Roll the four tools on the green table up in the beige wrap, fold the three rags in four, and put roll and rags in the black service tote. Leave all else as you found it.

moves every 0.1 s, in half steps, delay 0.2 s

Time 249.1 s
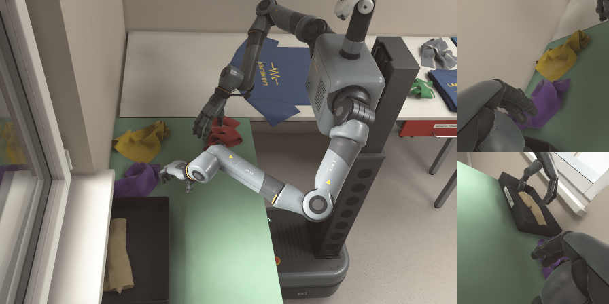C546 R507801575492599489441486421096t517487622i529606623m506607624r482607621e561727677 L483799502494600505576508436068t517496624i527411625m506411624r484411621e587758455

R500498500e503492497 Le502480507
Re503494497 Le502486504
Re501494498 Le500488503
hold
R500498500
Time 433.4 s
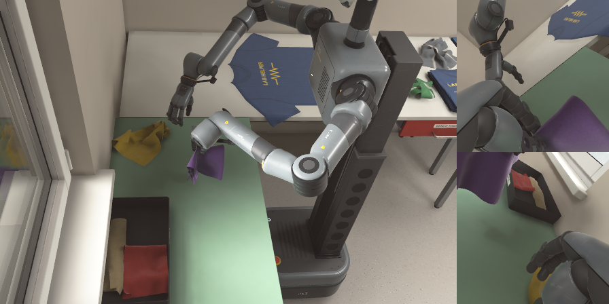C546 R479801590500600500453500412050t517513623i527580625m506580624r484580621e550716667 L501783530496600508515509401000t516462624i524446625m506446625r487452622e574719448

L490496433507502504500
L492498434509504502500
L492496434507504501500
L490496433506504502500
L490496433506504502500
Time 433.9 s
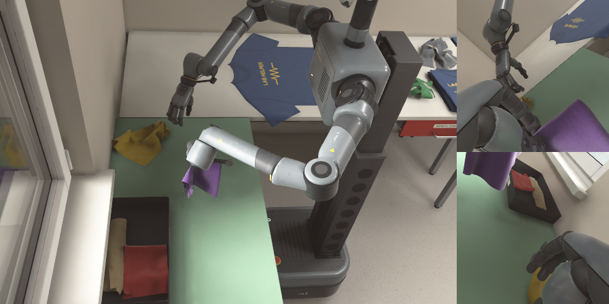C546 R479801590500600500453500412050t517513623i527580625m506580624r484580621e550716667 L499782512494599516512516402000t516462624i524446625m506446625r487452622e580718445

L492496437507504501500
L494498451507502501500e504498498
L495500468
L497498485
hold
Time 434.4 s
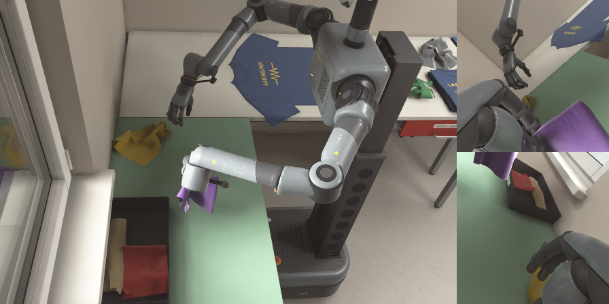C546 R479801590500600500453500412050t517513623i527580625m506580624r484580621e550717667 L496781494493597523508524403000t516462624i524446625m506446625r487452622e582719444

hold
hold
hold
hold
hold
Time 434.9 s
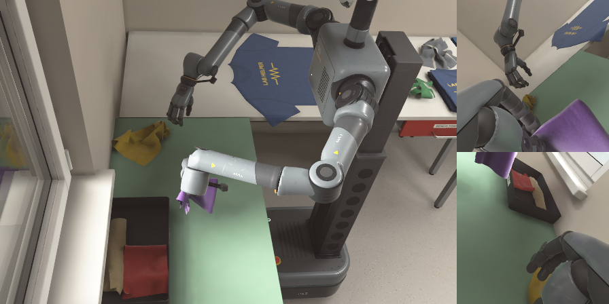C546 R479801590500600500453500412050t517513623i527580625m506580624r484580621e550717667 L496781492493597523508524403000t516462624i524446625m506446625r487452622e582719444

hold
hold
hold
hold
hold
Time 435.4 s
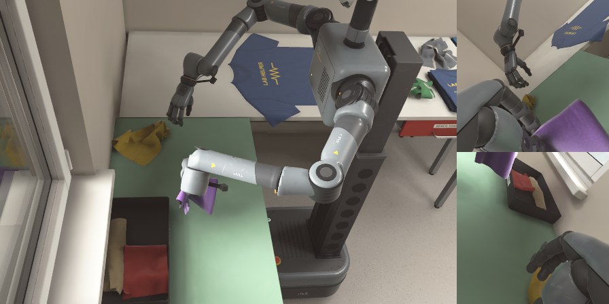C546 R479801590500600500453500412050t517513623i527580625m506580624r484580621e550717667 L496781492493597523508524403000t516462624i524446625m506446625r487452622e582719444

hold
hold
hold
hold
hold
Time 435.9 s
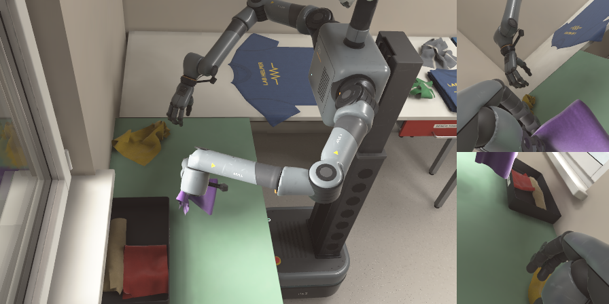C546 R479801590500600500453500412050t517513623i527580625m506580624r484580621e550717667 L496781492493597523508524403000t516462624i524446625m506446625r487452622e582719444

hold
hold
L502498488494500501500
L502498476488500498500
L502498466484500497500
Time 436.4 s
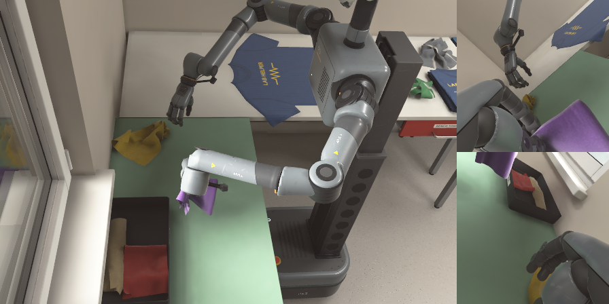C546 R479801590500600500453500412050t517513623i527580625m506580624r484580621e550717667 L496781492493597523508524403000t516462624i524446625m506446625r487452622e582719444

L501498457480500496500
L502496453477500497500
L502496453475500495500
L502498453475500495500
L502498453475498495500
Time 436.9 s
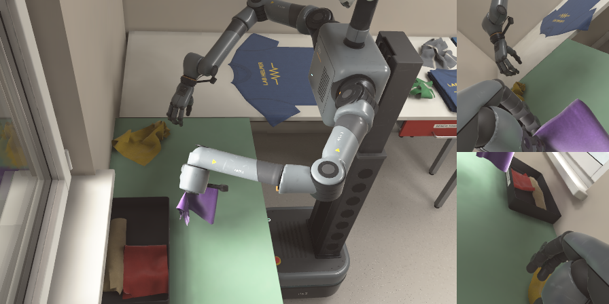C546 R479801590500600500453500412050t517513623i527580625m506580624r484580621e550717667 L497780481495600508508508401000t516462624i524446625m506446625r487452622e582715443

L504498454476498498500
L504498454476500498500
L502498453475500495500e497482500
L502498453475500495500
L502498453475500495500
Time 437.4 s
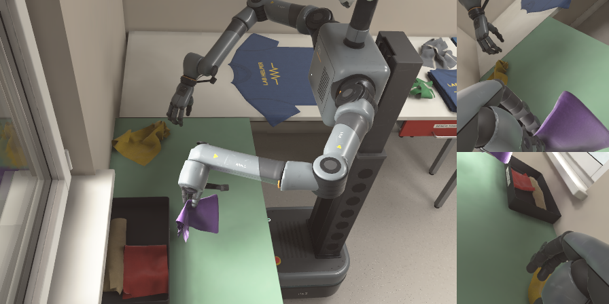C546 R479801590500600500453500412050t517513623i527580625m506580624r484580621e550717667 L498780468499599485509485401000t516462624i524446625m506446625r487452622e583712442

L503498456477500497500
L502498466481500498500
L503500477488500498500
L502500488
L500500497497500500500
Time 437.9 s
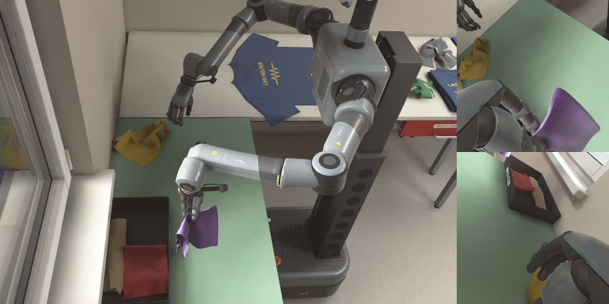C546 R479801590500600500453500412050t517513623i527580625m506580624r484580621e550717667 L498780455502594465508465407000t516462624i524446625m506446625r487452622e582709442

hold
hold
hold
hold
hold
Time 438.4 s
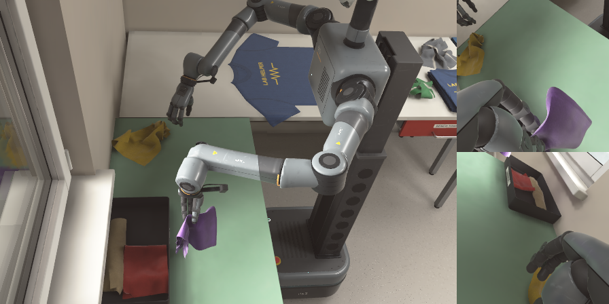C546 R479801590500600500453500412050t517513623i527580625m506580624r484580621e550717667 L499780454503593462508462408000t516462624i524446625m506446625r487452622e582709442

hold
B506500500
B518500500
B532500500
B544500500
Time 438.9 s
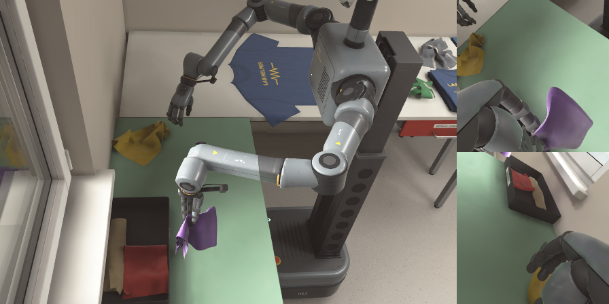C546 R479800590499600500453500412050t517513623i527580625m506580624r484580621e549717667 L498779454502593462508462408000t516462624i524446625m506446625r487452622e581709442

B551500500
B554500500
B552500499
R506496499500500500500 B546500499
B535500500
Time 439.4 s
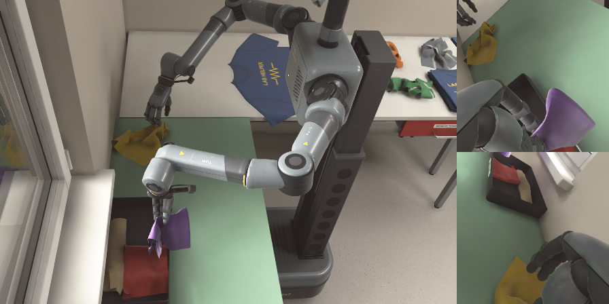C546 R455801588500600500453500412050t517513623i527580625m506580624r484580621e526717665 L474780452503593462508462408000t516462624i524446625m506446625r487452622e558709440

B521500500
hold
hold
hold
hold
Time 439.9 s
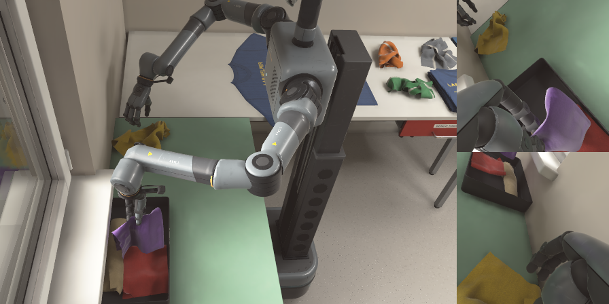C546 R438802587501600500453500412050t517513623i527580625m506580624r484580621e510717664 L457780450503593462507462408000t516462624i524446625m506446625r487452622e541709439

L496502499
hold
R497500500
hold
hold
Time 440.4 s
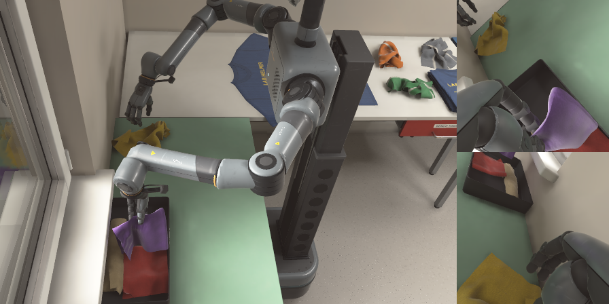C546 R439801587500600500453500412050t517513623i527580625m506580624r484580621e510717664 L458780450503593462508462408000t516462624i524446625m506446625r487452622e542709439

hold
hold
hold
hold
hold
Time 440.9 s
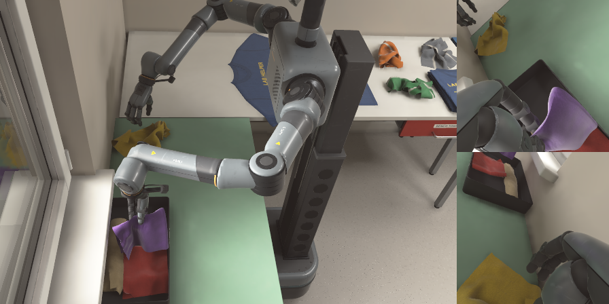C546 R440801587500600500453500412050t517513623i527580625m506580624r484580621e510717664 L459780450502593462508462408000t516462624i524446625m506446625r487452622e542709439

hold
hold
hold
hold
hold
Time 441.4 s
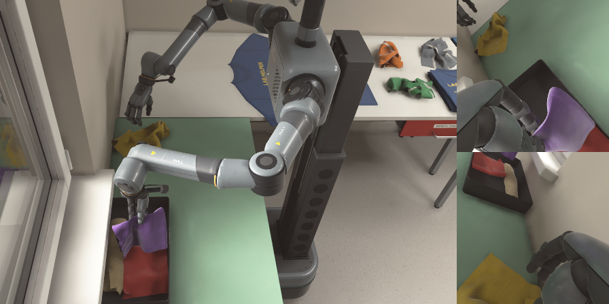C546 R440801587500600500453500412050t517513623i527580625m506580624r484580621e510717664 L459780450502593462508462408000t516462624i524446625m506446625r487452622e542709439

hold
hold
hold
hold
hold
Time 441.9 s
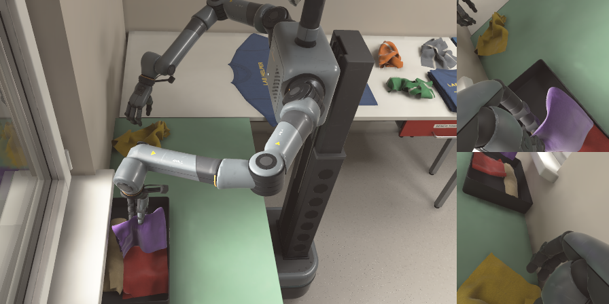C546 R440801587500600500453500412050t517513623i527580625m506580624r484580621e510717664 L459780450502593462508462408000t516462624i524446625m506446625r487452622e542709439

hold
hold
hold
hold
hold
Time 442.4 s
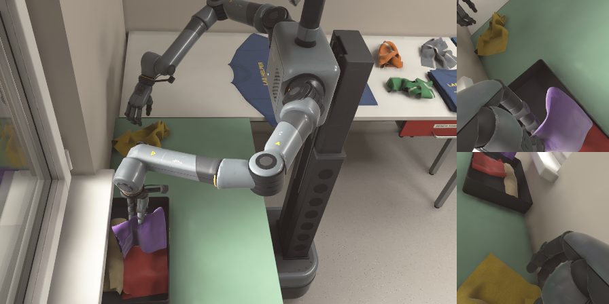C546 R440801587500600500453500412050t517513623i527580625m506580624r484580621e510717664 L459780450502593462508462408000t516462624i524446625m506446625r487452622e542709439

hold
hold
hold
hold
hold
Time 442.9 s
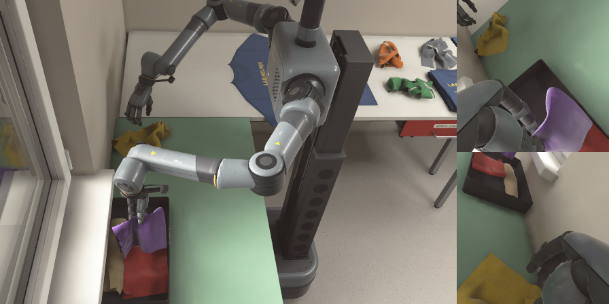C546 R440801587500600500453500412050t517513623i527580625m506580624r484580621e510717664 L459780450502593462508462408000t516462624i524446625m506446625r487452622e542709439

hold
L500506497
L498512493
L496518489500500503500
L494522485
L494526485
L495526488499500502500
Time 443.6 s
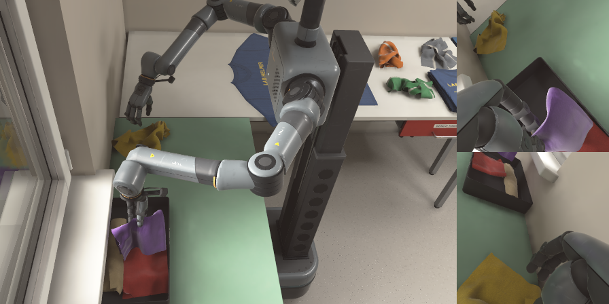C546 R440801587500600500453500412050t517513623i527580625m506580624r484580621e510717664 L458782449502593462508462408000t516462624i524446625m506446625r487452622e542710439

L496526486
L496526489497500503500
L498526490
L498528490497500500500
L498528490497500500500
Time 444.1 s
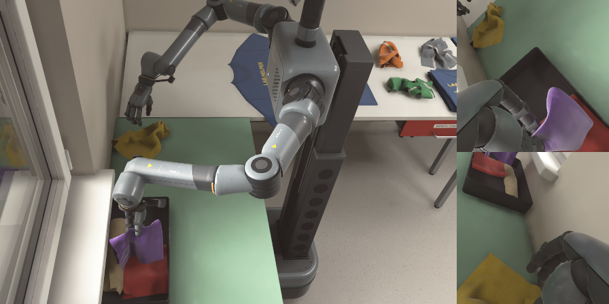C546 R439801587500600500453500412050t517513623i527580625m506580624r484580621e510717664 L457789445500592462509462408000t516462624i524446625m506446626r487452622e540713440

L499528494497500500500
L500526500497500500500
L499524507497500500500
L497522516496500499500
L498522519
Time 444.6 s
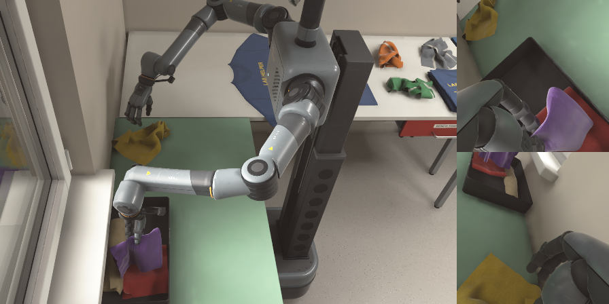C546 R439801587500600500453500412050t517513623i527580625m506580624r484580621e510717664 L456797443500592460509460409000t516462624i524446625m506446626r487452622e539717441

L498520522497500500500
L499522523497500500500
L499520523497500500500
L499520523497500500500
L498518524497500500500
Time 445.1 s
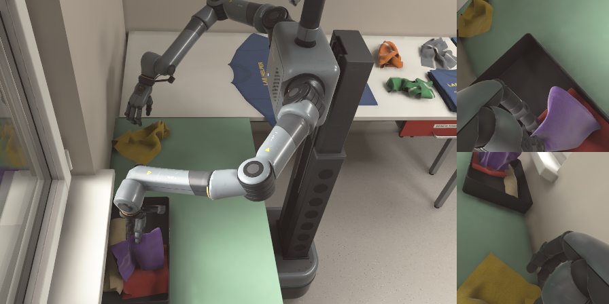C546 R439801587500600500453500412050t517513623i527580625m506580624r484580621e510717664 L456803448501590457509457410000t516462624i524446625m506446626r487452622e537720443

L498518524
L498518524497500500500
L498518524e489504507
L498518524
L498516524
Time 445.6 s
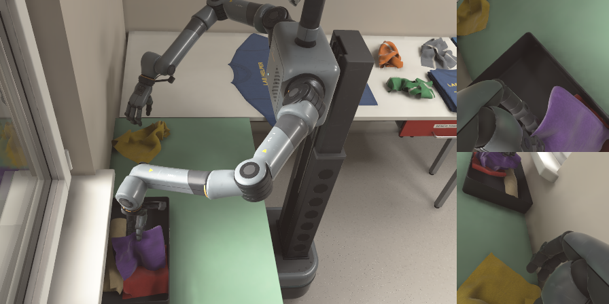C546 R439801587500600500453500412050t517513623i527580625m506580624r484580621e510717664 L455808454501589455509455411000t516462624i524446625m506446626r487452622e535723445

L498518524497500500500
L498516524
L499512520
L500508510
L501506506
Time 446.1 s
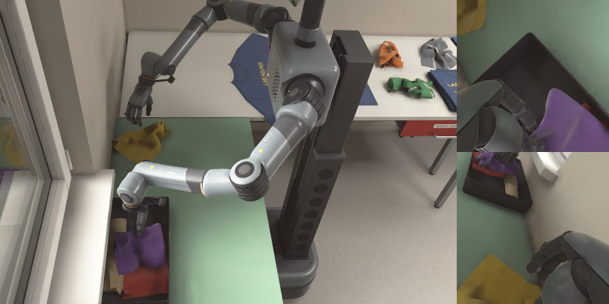C546 R440801587500600500453500412050t517513623i527580625m506580624r484580621e510717664 L455813461501588453509453412000t516462624i524446625m506446626r487452622e533725447

hold
hold
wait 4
L499502504
L500508510
L499512517
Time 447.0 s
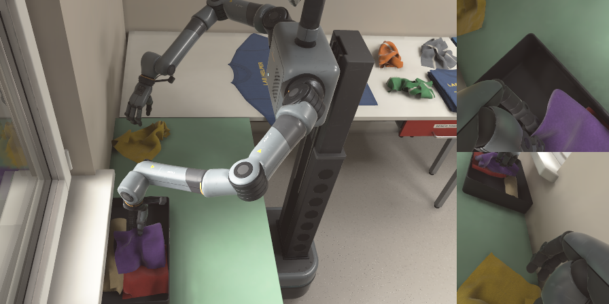C546 R440801587500600500453500412050t517513623i527580625m506580624r484580621e510717664 L455814463501588453509453412000t516462624i524446625m506446626r487452622e533726447

L499516520
L498516522502498501500
L498516522
L498516522503500500500
L498516522
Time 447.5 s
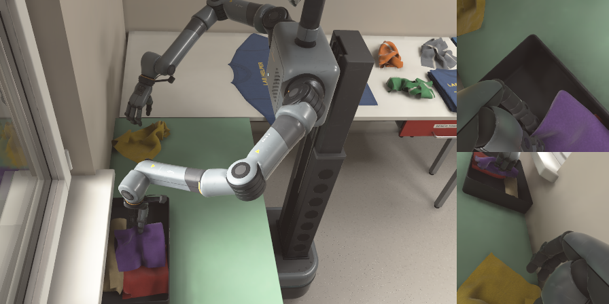C546 R440801587500600500453500412050t517513623i527580625m506580624r484580621e510717664 L454817466501589453509454412000t516462624i524446625m506446626r487452622e531728449

L498516522
L499516520502500501500
L498516522504500501500
L498516522504500501500
L499516520504500501500
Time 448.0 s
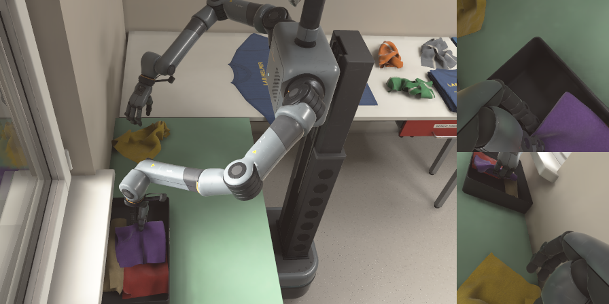C546 R439801587500600500453500412050t517513623i527580625m506580624r484580621e510717664 L454822473501589455509455411000t516462624i524446625m506446626r487452622e530731452

L499518520506500499500
L499518520507500501500
L499516520506500502500
L500512516504500501500
L500508510
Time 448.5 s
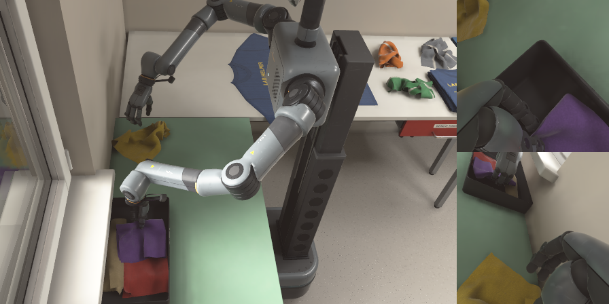C546 R439801587500600500453500412050t517513623i527580625m506580624r484580621e510717664 L453827479501592460510460409000t516462624i524446625m506446626r487452622e529734455

hold
hold
hold
hold
L500500500504502501500t505470486i499515493m500509495r500499500
L500500500507502501500t502487494i500502497m500499497r499489501
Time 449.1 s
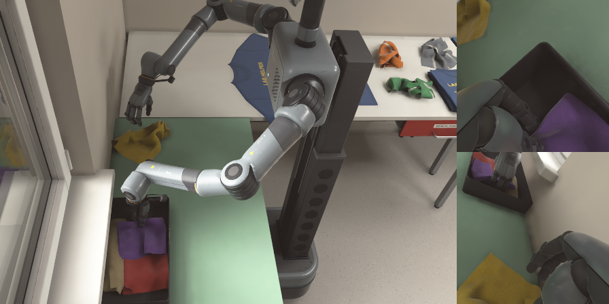C546 R439801587500600500453500412050t517513623i527580625m506580624r484580621e510717664 L453829481500592462510462408000t516462624i524446625m506446626r487452622e528736456

L500498500507500501500t501508499i501486501m500487499r498481500
L500498500510500500500t501517500i502483500r498480500
L500498500510502500500t501520500i502483500m500485500
L500500500507502501500t500513500i501492499m500492500r499493499
Lt500504500i500498500m500496500
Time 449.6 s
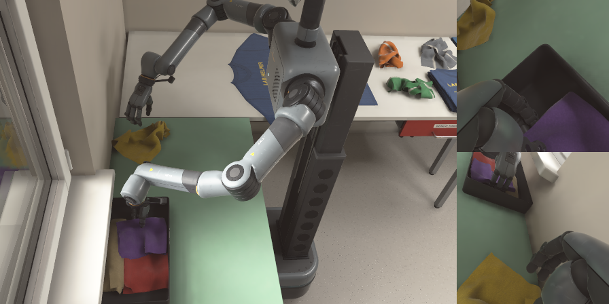C546 R440801587500600500453500412050t517513623i527580625m506580624r484580621e510717664 L453829481499595469509469405020t517470624i525433625m506434624r486433622e529736455

Li500501500
hold
hold
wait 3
L500498500503500500500
L500498503510500500500
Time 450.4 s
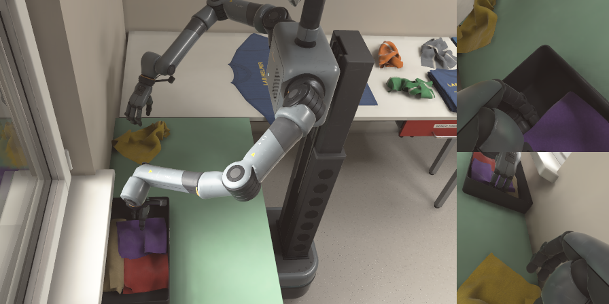C546 R440801587500600500453500412050t517513623i527580625m506580624r484580621e510717664 L453829481499596470509471405033t517478624i526429624m506428624r485428621e529736455

L501500506517500501500
L501500508520500501500
L499500507520500501500
L499500507520500501500e502504504
L499500507520500501500
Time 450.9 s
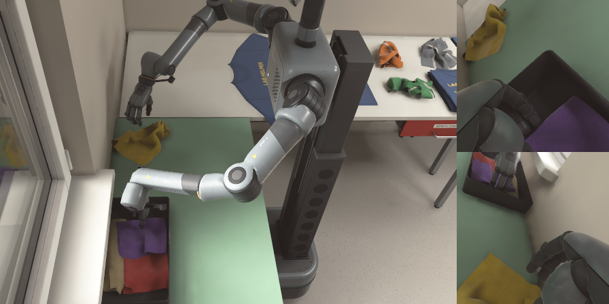C546 R440801587500600500453500412050t517513623i527580625m506580624r484580621e510717664 L453829483498598483509483402033t517478624i526429624m506428624r485428621e530738455

L499500507519502502500
L501502508519502502500
L499500507519500502500
L499500507518500500500
L499500507518500500500
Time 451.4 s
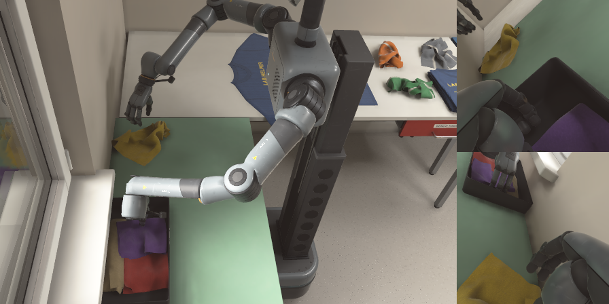C546 R440801587500600500453500412050t517513623i527580625m506580624r484580621e510717664 L452829486496600501508501400033t517478624i526429624m506428624r485428621e531740457

L500500510517500501500
hold
hold
hold
hold
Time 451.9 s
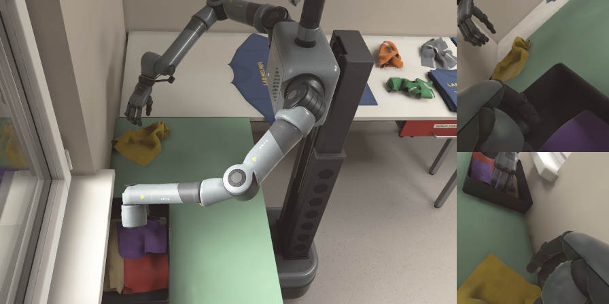C546 R439801587500600500453500412050t517513623i527580625m506580624r484580621e510717664 L452829488496599514508514401033t517478624i526429624m506428624r485428621e530743460

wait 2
L501488498502500501500
L503474500
L503458500
L506450499e515472469
L508448499498496499500
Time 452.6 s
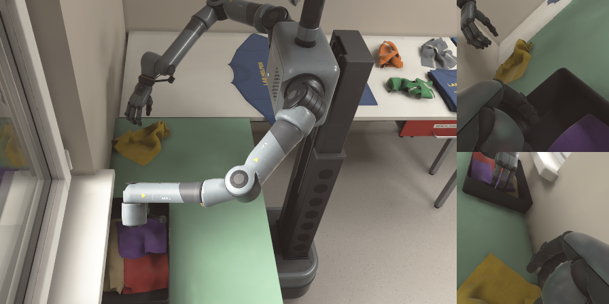C546 R439801587500600500453500412050t517513623i527580625m506580624r484580621e510717664 L453825488495599514508514401033t517478624i526429624m506428624r485428621e531742458

L511448499498492499500
L515448497498490499500
L519448495500486497500
L523454491500480497500
L529458487498476496500
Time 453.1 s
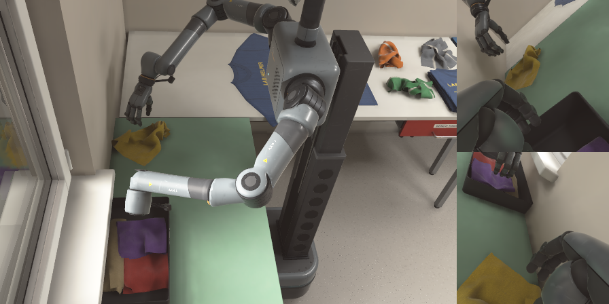C546 R439801587500600500453500412050t517513623i527580625m506580624r484580621e510716663 L455811488495599512514513402033t517478624i526429624m506428624r485428621e538734448

L531460484497474497500
L532462483497472497500
L527472486498478496500
L518482491500486497500e523466485
L508492496e508482494
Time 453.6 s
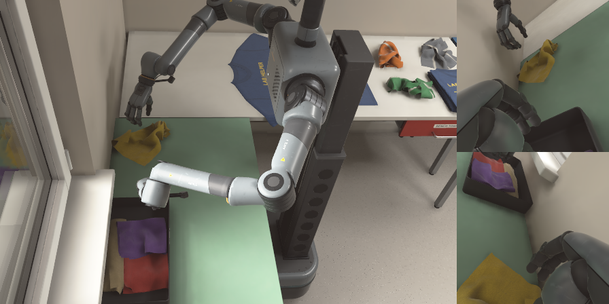C546 R440801587500600500453500412050t517513623i527580625m506580624r484580621e510716663 L462801484495600509535510407033t517478624i526429624m506428624r485428621e551724438

L500496500500498500500
hold
hold
R501504493500494500500t500503500i500497500m500498500r500498500 L501500498
R500512482500486500500t500504500i500498500m500499500
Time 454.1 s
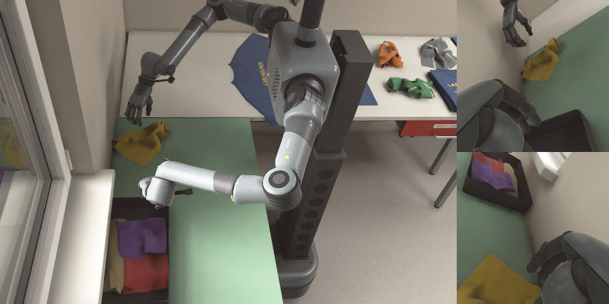C546 R439801587500600500453500412050t517513623i527580625m506580624r484580621e510716663 L465798483496600508542509410033t517478624i526429624m506428624r485428621e553719436

R497518472500478500500t500510499i500495499m500498500
R497522466500472500500t500502500i500499500m500500501
R498522462500470500500t500499500m500499500
R499524463500470500500m500499500
R498522465500470500500
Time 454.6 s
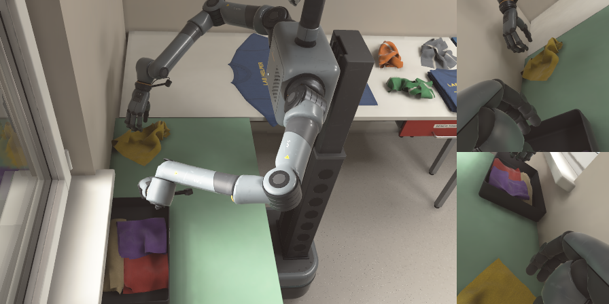C546 R439805580500600500469500405042t517519623i526577624m506579625r485578621e507720658 L465798483496600508542509409033t517478624i526429624m506428624r485428621e553719436

R499522463499470502500
R499522463499470502500t500499500
R498526465502472501500
R498530467500474500500
R499538473499478502500
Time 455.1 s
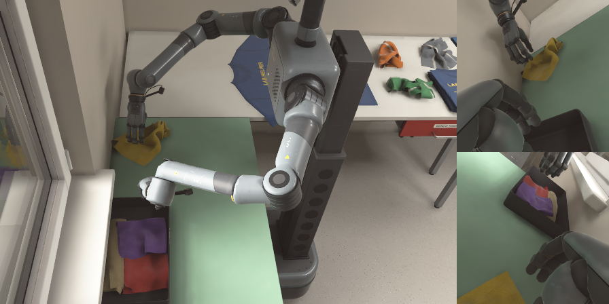C546 R439811570500600500497500400045t517516623i526577625m506578624r485578621e502728646 L465798483496600508542509409033t517478624i526429624m506428624r485428621e554719436

R498544477499482502500e490522446
R498546480499484502500
R497536485500486500500
R500524490500492500500
R499510494499496502500
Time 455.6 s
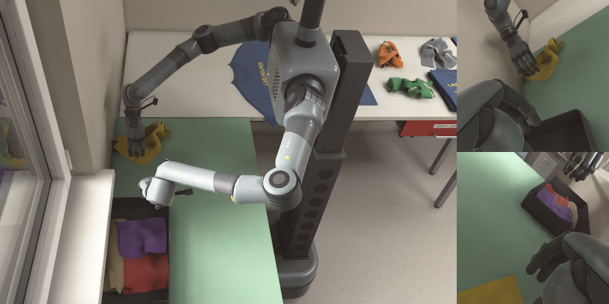C546 R439823564500600499516499401045t517516623i526577625m506578624r485578621e499735631 L465798483496600508542509409033t517478624i526429624m506428624r485428621e554719436

hold
R502500501500500500500
R500500503
hold
R500504500
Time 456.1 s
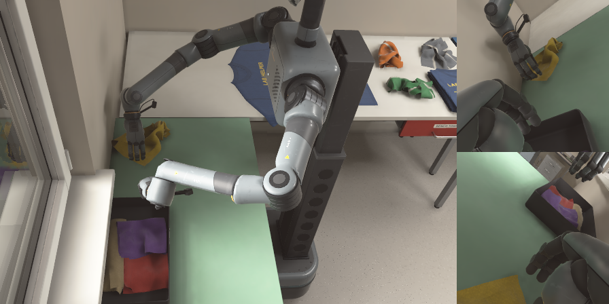C546 R439825563500600498519499402045t517516623i526577625m506578624r485578621e499737626 L465798483496600508542509409033t517478624i526429624m506428624r485428621e554719436

R502510501
R503518503
R503522503
R503522503
R500520503
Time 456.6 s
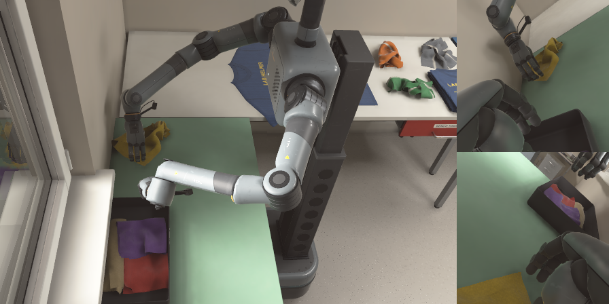C546 R439828563500600499519499402045t517516623i526577625m506578624r485578621e499738625 L465798483496600508542509409033t517478624i526429624m506428624r485428621e553720436

R500516503
R500512500
hold
hold
hold
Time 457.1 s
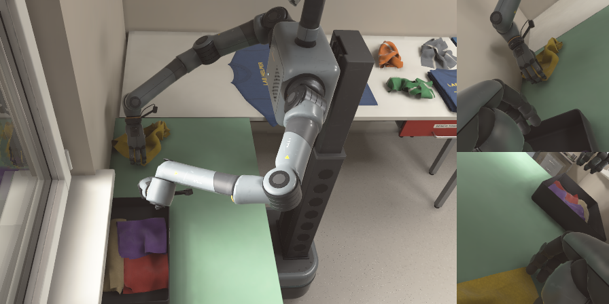C546 R439832564500600499519499402045t517516623i526577625m506578624r485578621e500741621 L465798483496600508542509409033t517478624i526429624m506428624r485428621e553720436

R502500501
R502502501
R500506500
R501508498
R501508498
R500508500
